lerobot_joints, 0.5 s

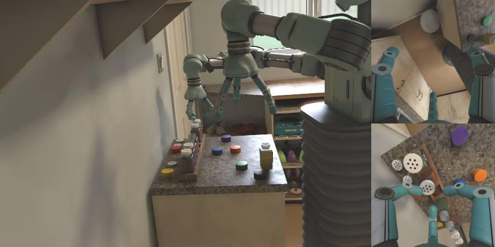R joints 99 47 -98 76 -120 110 57, 573 -364 137, 1 0 -100, -42 91 0, 44, tips 0 -30 132, 26 15 132, -26 15 131. L joints 121 40 -96 93 -111 128 -81, 483 223 317, 0 0 -100, 0 -100 0, 142, tips 0 82 147, 71 -41 147, -71 -41 147. Torso joints 368. Base. Camera 660 1161 568, -2 -96 -28, -99 5 -10
{"right_j1.pos": 99.1, "right_j2.pos": 47.5, "right_j3.pos": -97.7, "right_j4.pos": 75.5, "right_j5.pos": -119.6, "right_j6.pos": 109.7, "right_j7.pos": 57.2, "right_grip.pos": 31, "right_thumb_x.pos": 0.0, "right_thumb_y.pos": -30.3, "right_thumb_z.pos": 131.8, "right_index_x.pos": 26.1, "right_index_y.pos": 14.6, "right_index_z.pos": 131.7, "right_middle_x.pos": -25.7, "right_middle_y.pos": 14.5, "right_middle_z.pos": 131.4, "left_j1.pos": 121.0, "left_j2.pos": 39.8, "left_j3.pos": -96.2, "left_j4.pos": 93.0, "left_j5.pos": -111.2, "left_j6.pos": 128.1, "left_j7.pos": -81.2, "left_grip.pos": 100, "left_thumb_x.pos": 0.0, "left_thumb_y.pos": 82.0, "left_thumb_z.pos": 146.6, "left_index_x.pos": 71.1, "left_index_y.pos": -41.0, "left_index_z.pos": 146.5, "left_middle_x.pos": -71.1, "left_middle_y.pos": -41.0, "left_middle_z.pos": 146.5, "t1.pos": 368.2, "forward.pos": 0.0, "left.pos": 0.0, "turn_left.pos": 0.0}

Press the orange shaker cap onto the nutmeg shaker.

{"right_j1.pos": 100.6, "right_j2.pos": 48.3, "right_j3.pos": -97.6, "right_j4.pos": 78.8, "right_j5.pos": -119.7, "right_j6.pos": 111.4, "right_j7.pos": 58.8, "right_grip.pos": 33, "right_thumb_x.pos": 0.0, "right_thumb_y.pos": -31.6, "right_thumb_z.pos": 132.8, "right_index_x.pos": 27.1, "right_index_y.pos": 15.0, "right_index_z.pos": 132.2, "right_middle_x.pos": -26.6, "right_middle_y.pos": 15.5, "right_middle_z.pos": 132.3, "left_j1.pos": 121.0, "left_j2.pos": 39.8, "left_j3.pos": -96.2, "left_j4.pos": 92.9, "left_j5.pos": -111.2, "left_j6.pos": 128.1, "left_j7.pos": -81.2, "left_grip.pos": 100, "left_thumb_x.pos": 0.0, "left_thumb_y.pos": 82.0, "left_thumb_z.pos": 146.6, "left_index_x.pos": 71.1, "left_index_y.pos": -41.0, "left_index_z.pos": 146.5, "left_middle_x.pos": -71.1, "left_middle_y.pos": -41.0, "left_middle_z.pos": 146.5, "t1.pos": 368.2, "forward.pos": -0.2, "left.pos": -0.1, "turn_left.pos": 0.0}
